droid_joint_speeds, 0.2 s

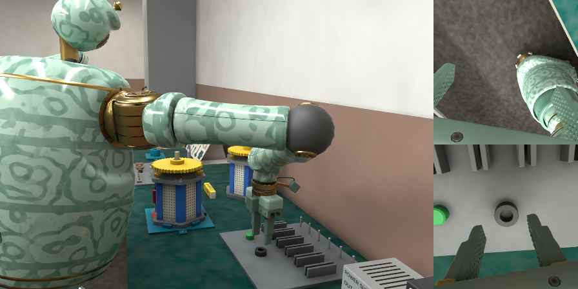R joints 108 77 -123 121 100 -79 99, 383 -369 66, 0 1 -100, -52 -86 -1, 48. L joints 150 80 -117 118 156 -134 87, 382 399 323, 0 1 -100, 0 -100 -1, 110. Torso joints 268. Base. Camera -399 -734 487, 82 54 -20, 55 -83 1

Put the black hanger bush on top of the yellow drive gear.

[-0.06, 0.02, 0.07, 0.00, -0.01, -0.01, -0.02, 0.56, 0.01, 0.00, 0.00, 0.00, 0.01, -0.01, 0.01, 0.00, -0.002, 0.000, 0.000, 0.00]
